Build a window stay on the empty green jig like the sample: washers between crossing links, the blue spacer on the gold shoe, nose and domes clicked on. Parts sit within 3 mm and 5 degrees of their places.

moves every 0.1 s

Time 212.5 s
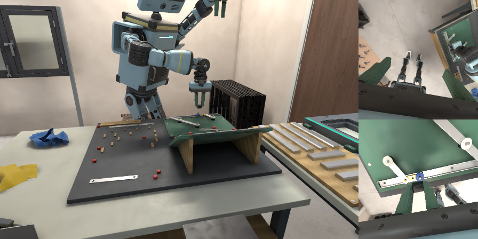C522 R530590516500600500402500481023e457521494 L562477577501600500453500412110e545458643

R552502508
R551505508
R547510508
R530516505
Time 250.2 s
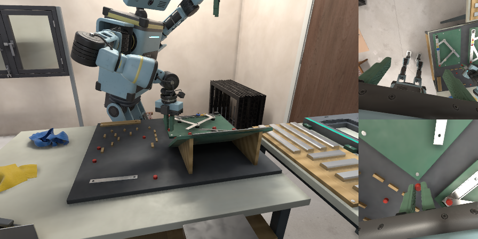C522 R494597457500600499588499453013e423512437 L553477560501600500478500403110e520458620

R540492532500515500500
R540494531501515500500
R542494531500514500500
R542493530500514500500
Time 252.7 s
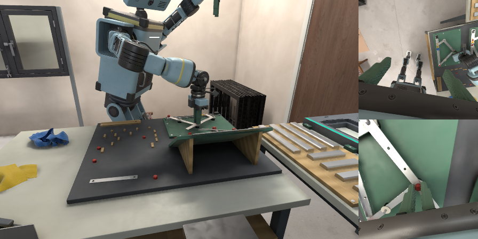C522 R524600480501600500542500409013e460519445 L553477560501600500478500403110e520458620

R499507499
R498508500
R498509500
R498511499
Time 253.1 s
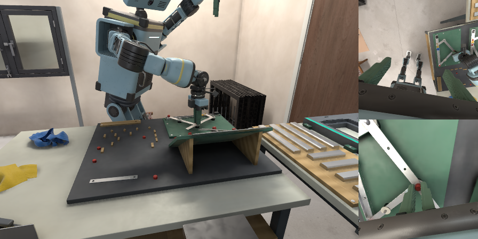C522 R524600480501600500542499409013e460519445 L553477560501600500478500403110e520458620

hold
hold
hold
R498506499
R498501499500499501510
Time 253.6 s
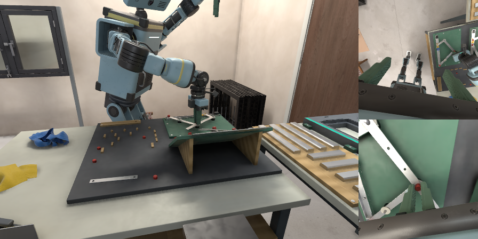C522 R524600480501600500542499409014e460520445 L553478560501600500478500403110e520458620

R499500499500499501508
R500499500
Re501496501
R499499500500500500500
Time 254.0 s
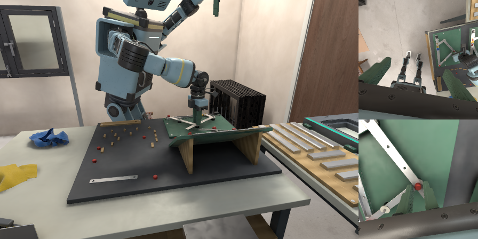C522 R524600479500600500542500409021e460519445 L553477560501600500478500403110e520458620

R494494495500501500500
R485491489
R473491480500502499500
R461495473500503499507
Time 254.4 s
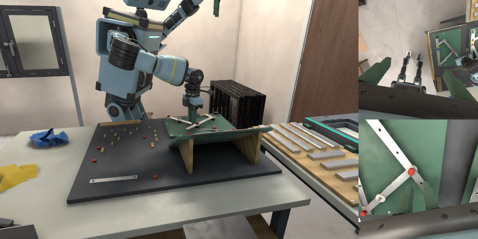C522 R515597473501600500540499408021e452517442 L553477560501600500478500403110e520458620

R456498469500504500500
R456499468500504500500
R456500468500504500500
R457501467500504501500
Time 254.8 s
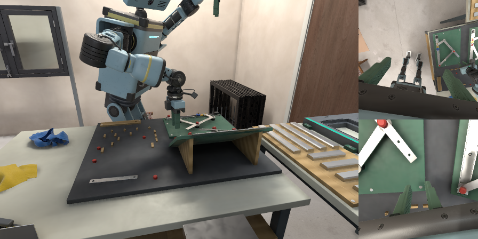C522 R496596459502600499534499406028e430514437 L553477560501600500478500403110e520458620

R459500465500503501500
R461500464500503500500
R463501461500504500500
R465501459500504500500
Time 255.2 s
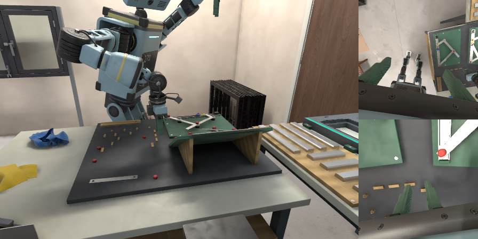C522 R479597443501600500529499404028e411509439 L553477560501600500478500403110e520458620

R467500457500503501500e469495506
R470500456500503501500e474497507
R472500454500504500500e481498506
R474500453500504500500e488497504
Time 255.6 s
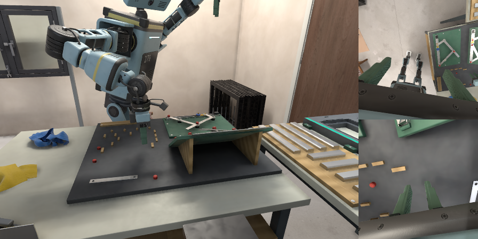C522 R466596424501600500524500403028e399507442 L553477560501600500478500403110e520458620

R477501452500504500500e494499502
R479501451499503500500e497502501
R479501450499503500500
R480501451500504500500
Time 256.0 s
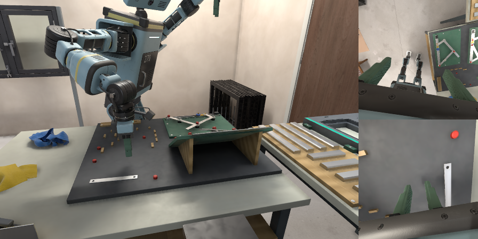C522 R457597406501600500520500402028e398508442 L553477560501600500478500403110e520458620

R480502451500504501500
R481504453499503501500
R486508465499502500500
R491511479499502500500
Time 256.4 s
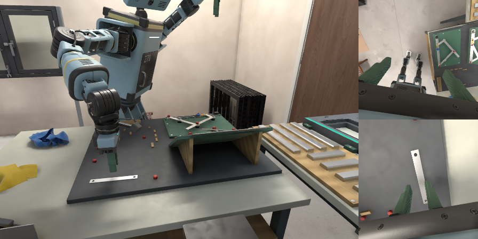C522 R449599386501600500515500401028e405509440 L553477560501600500478500403110e520458620

R496508491
R499503498
R500501500500500500500
hold
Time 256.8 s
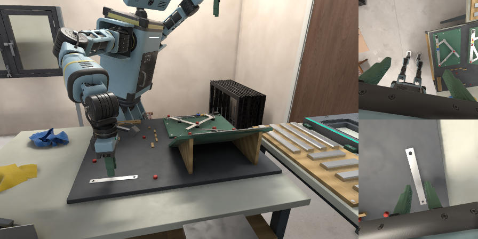C522 R448601385501600500515500401028e407510439 L553477560501600500478500403110e520458620

hold
hold
hold
R501507501
R501515502
